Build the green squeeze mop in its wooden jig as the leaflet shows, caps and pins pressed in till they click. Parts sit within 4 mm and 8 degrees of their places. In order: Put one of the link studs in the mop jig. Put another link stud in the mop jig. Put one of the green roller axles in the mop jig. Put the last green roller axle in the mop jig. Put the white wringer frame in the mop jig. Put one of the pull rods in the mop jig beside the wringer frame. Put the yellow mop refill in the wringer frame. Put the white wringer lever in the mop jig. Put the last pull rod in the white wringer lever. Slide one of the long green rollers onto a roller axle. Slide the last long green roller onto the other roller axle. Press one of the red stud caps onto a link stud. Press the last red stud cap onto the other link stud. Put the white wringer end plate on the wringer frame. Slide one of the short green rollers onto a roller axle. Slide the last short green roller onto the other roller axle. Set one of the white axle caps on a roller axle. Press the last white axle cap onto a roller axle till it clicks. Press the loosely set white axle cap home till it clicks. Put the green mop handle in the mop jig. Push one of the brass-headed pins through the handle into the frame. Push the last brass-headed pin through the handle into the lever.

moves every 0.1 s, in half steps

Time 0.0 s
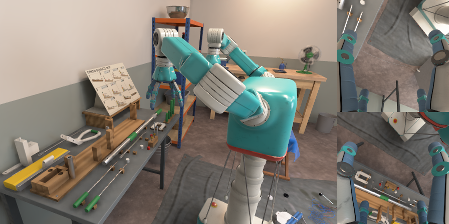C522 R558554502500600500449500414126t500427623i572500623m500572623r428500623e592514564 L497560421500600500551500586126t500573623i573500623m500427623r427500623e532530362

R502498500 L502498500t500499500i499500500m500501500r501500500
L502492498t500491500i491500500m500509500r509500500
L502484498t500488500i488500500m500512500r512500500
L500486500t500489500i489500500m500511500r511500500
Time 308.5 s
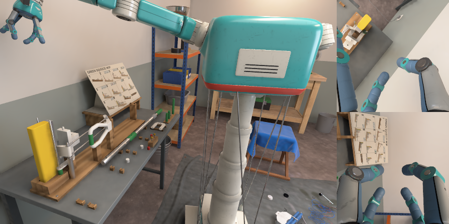C522 R571538550401502512507429570042t500472623i528500623m500528623r472500623e693515545 L378510422476591465472459413022t500517623i593500611m500482623r408500612e459478453

L516522511506498487500e505492495
L513520506504498489500e505492495
L510514502504498491500e502492498
L504508499503498494500e502494500
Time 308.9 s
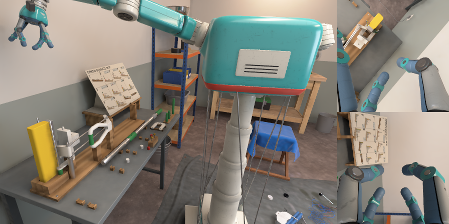C522 R571538550401502512507429570042t500472623i528500623m500528623r472500623e693515545 L382515425484593468470465411022t500517623i593500611m500482623r408500612e460477452

L498502498
hold
hold
L500504520502498498500t500505500m500495500
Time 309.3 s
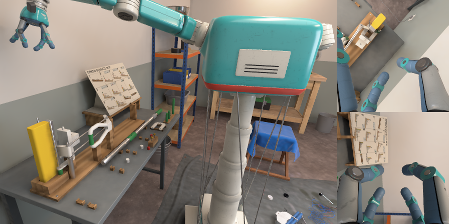C522 R571538550401502512507429570042t500472623i528500623m500528623r472500623e693515545 L382515425485594468470465411022t500517623i593500611m500482623r408500612e460477452

L503510547505494497500
L508516569507492497500
L510522587509490498500
L515526605511488496500
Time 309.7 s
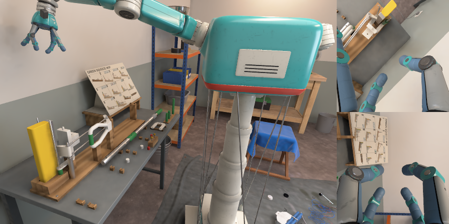C522 R571538550401502512507429570042t500472623i528500623m500528623r472500623e693515545 L384519440489595472475469408031t500522623i593500611m500478623r408500612e462476449

L517528615513488496500
L521530618513488494500e492494519
L525530618513486494500
L530530615513486494500
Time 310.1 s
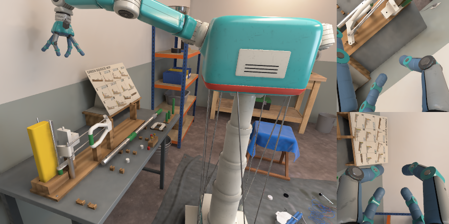C522 R571538550401502512507429570042t500472623i528500623m500528623r472500623e693515545 L389526466494598479483478404032t500522623i593500611m500477623r408500612e461475451

L536530614513486494500
L540532613513486494500
L544532612513486494500
L549534611512484492500
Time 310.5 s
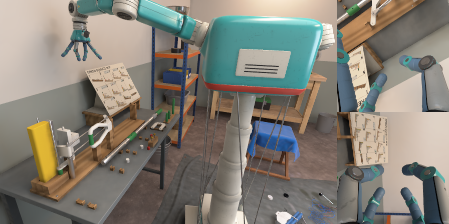C522 R571538550401502512507429570042t500472623i528500623m500528623r472500623e693515545 L398534492499599487493487401032t500522623i593500611m500477623r408500612e458477455

L552534605512484492500
L553532599512486492500
L551528589512486492500
L547526576509488494500
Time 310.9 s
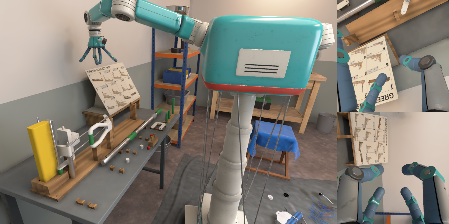C522 R571538550401502512507429570042t500472623i528500623m500528623r472500623e693515545 L409542514505600496504495400032t500522623i593500611m500477623r408500612e455478461

L541524564509490494500
L535518551507490495500
L527512540505492497500e491508527
L515506519e492508521
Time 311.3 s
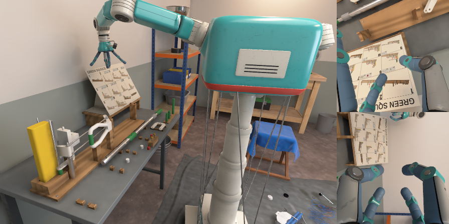C522 R571538550401502512507429570042t500472623i528500623m500528623r472500623e693515545 L417547527508600500511500401032t500522623i593500611m500477623r408500612e454479466

L503500505502500498500
hold
hold
hold
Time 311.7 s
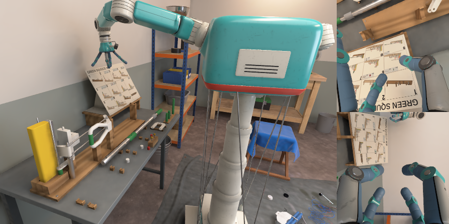C522 R571538550401502512507429570042t500472623i528500623m500528623r472500623e693515545 L418547528508600501511500401032t500522623i593500611m500477623r408500612e454479466

hold
L500498498
L502496498
hold
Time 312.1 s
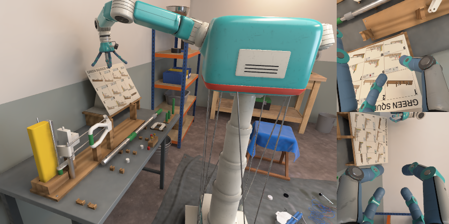C522 R571538550401502512507429570042t500472623i528500623m500528623r472500623e693515545 L418547528508600501511500401032t500522623i593500611m500477623r408500612e454479466

hold
hold
hold
L500496502500502502500
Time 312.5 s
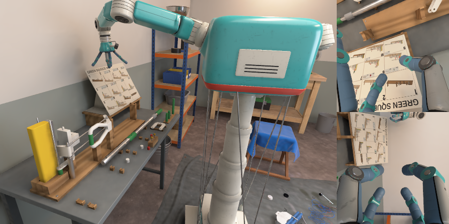C522 R571538550401502512507429570042t500472623i528500623m500528623r472500623e693515545 L418547528508600501511500401032t500522623i593500611m500477623r408500612e454479466

L500492512499504506500
L501486527497504508500
L505484540496506509500
L509484550495510513500e494482556
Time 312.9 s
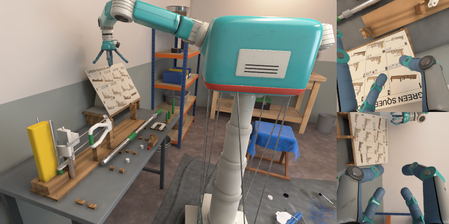C522 R571538550401502512507429570042t500472623i528500623m500528623r472500623e693515545 L418545534503600499508499400032t500522623i593500611m500477623r408500612e453478470

L513482561495514517500e494480566
L523486575495516517500e494486576
L533492587495516517500e497490585
L545502596497518518500
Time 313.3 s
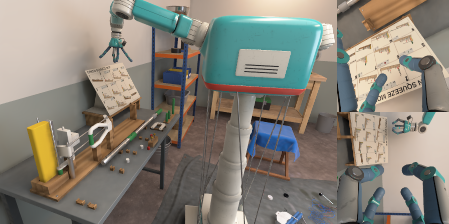C522 R571538550401502512507429570042t500472623i528500623m500528623r472500623e693515545 L423542550490599495496495400032t500522623i593500611m500477623r408500612e452474483

L561514601497522514500
L577524604500522512500
L593540604502522509500e506536603
L607552601505522505500e509554603
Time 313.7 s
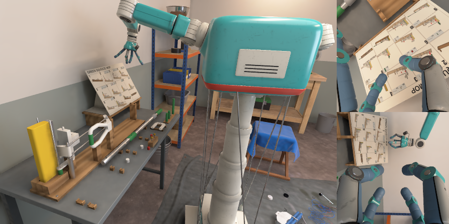C522 R571538550401502512507429570042t500472623i528500623m500528623r472500623e693515545 L439548574480598498480494402032t500522623i593500611m500477623r408500612e453478502

L620568587506520499500e513570596
L634572580512518492500e517580586
L643576565513514486500e520598579
Re503514494 L646578549512510480500e525610566
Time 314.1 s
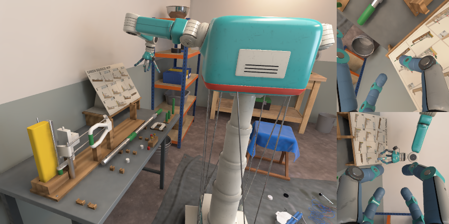C522 R571538550401502512507429570042t500472623i528500623m500528623r472500623e693515545 L468565592485599507467501406032t500522623i593500611m500477623r408500612e455494519

L644576535513504474500e529620550
L638568523514496470500e534622537
L628560511512488468500e537626519
L613552503513482464500e540626503
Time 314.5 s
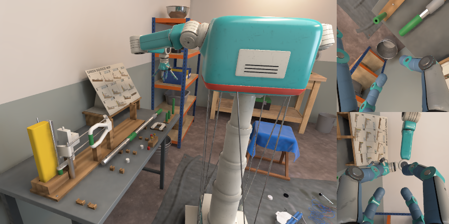C522 R571538550401502512507429570042t500472623i528500623m500528623r472500623e693515545 L499581599505599516472517406032t500522623i593500611m500477623r408500612e461519525

L592544497511476463500e543622486
L570536493509470463500e545614474
L551534489505464464500e549608464
L531532485504460466500e548598458
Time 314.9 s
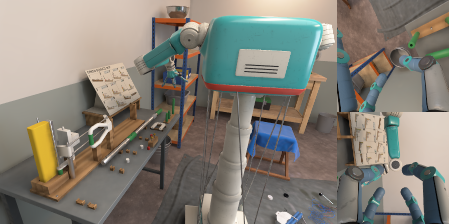C522 R571538550401502512507429570042t500472623i528500623m500528623r472500623e693515545 L516591598527593525500526404032t500522623i593500611m500477623r408500612e469544518

L513528484501458470500e548584452
L495528481499458473500e548572452
L484528477498460475500e546562451
L476530473498462479500e543552453
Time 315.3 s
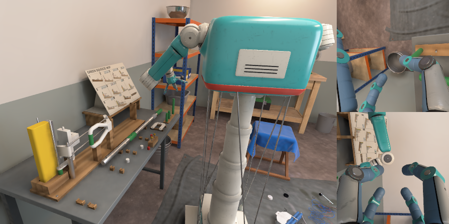C522 R571538550401502512507429570042t500472623i528500623m500528623r472500623e693515545 L517598594536586536536523409032t500522623i593500611m500477623r408500612e478561505

L472528475495464483500e540540459
L472524475494468487500e535530466
L474522475496472489500e529524473
L477518480497478493500e524518480
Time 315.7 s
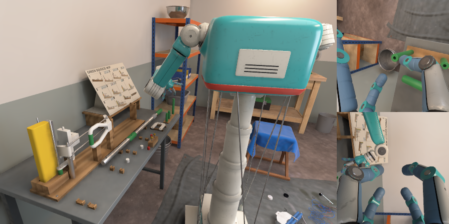C522 R571538550401502512507429570042t500472623i528500623m500528623r472500623e693515545 L511604589536584541559514421032t500522623i593500611m500477623r408500612e485568494

L483510485499484496500e518512491
L490504490498492498500e510506502
hold
L498498498500500500500
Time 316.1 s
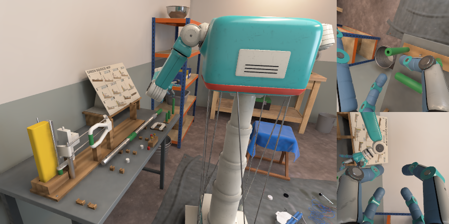C522 R571538550401502512507429570042t500472623i528500623m500528623r472500623e693515545 L509606587534584543565512425032t500522623i593500611m500477623r408500612e487570491

hold
hold
L510514512
L517530528500502500500
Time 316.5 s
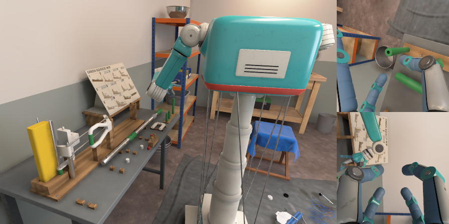C522 R571538550401502512507429570042t500472623i528500623m500528623r472500623e693515545 L510607588534583543565512425032t500522623i593500611m500477623r408500612e488570492

L521540532
L519542528
L519536520
L512524514
